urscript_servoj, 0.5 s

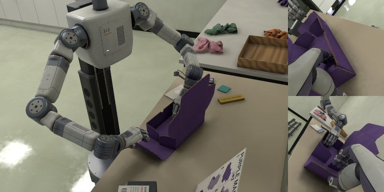R joints 38 52 -46 77 127 -76 -91, 499 -239 101, -3 45 -89, -5 89 45, 30, tips 15 25 124, 21 69 125, 4 69 125, -12 70 122, -28 72 109. L joints 30 42 -51 103 74 -63 -50, 449 120 17, 6 1 -100, -3 100 1, 96, tips 15 13 123, 21 -105 124, 4 -107 125, -13 -107 121, -28 -103 103. Torso joints 721. Base. Camera 1185 -813 964, -60 56 -57, 71 70 -7
servoj([0.6631, 0.9078, -0.8023, 1.3517, 2.2089, -1.3325, -1.5932]) # right
rq_move(177) # right
set_thumb([0.015, 0.025, 0.124]) # right
set_index([0.021, 0.069, 0.125]) # right
set_middle([0.004, 0.069, 0.125]) # right
set_ring([-0.012, 0.070, 0.122]) # right
set_little([-0.028, 0.072, 0.109]) # right
servoj([0.5312, 0.7284, -0.8873, 1.7891, 1.2840, -1.1022, -0.8684]) # left
rq_move(0) # left
set_thumb([0.015, 0.013, 0.123]) # left
set_index([0.021, -0.105, 0.124]) # left
set_middle([0.004, -0.107, 0.125]) # left
set_ring([-0.013, -0.107, 0.121]) # left
set_little([-0.028, -0.103, 0.103]) # left
set_torso([0.721])
set_base([0.000, 0.000, 0.0000])

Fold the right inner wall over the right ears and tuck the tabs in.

servoj([0.6398, 0.8569, -0.8152, 1.3148, 2.1754, -1.3055, -1.6238]) # right
rq_move(205) # right
set_thumb([0.015, 0.034, 0.123]) # right
set_index([0.021, 0.065, 0.125]) # right
set_middle([0.004, 0.067, 0.124]) # right
set_ring([-0.012, 0.062, 0.122]) # right
set_little([-0.027, 0.065, 0.110]) # right
servoj([0.5463, 0.7107, -0.9226, 1.7576, 1.2326, -1.1429, -0.8423]) # left
rq_move(21) # left
set_thumb([0.016, 0.012, 0.123]) # left
set_index([0.021, -0.106, 0.124]) # left
set_middle([0.005, -0.085, 0.128]) # left
set_ring([-0.013, -0.106, 0.122]) # left
set_little([-0.028, -0.104, 0.102]) # left
set_torso([0.720])
set_base([0.000, 0.000, -0.0001])
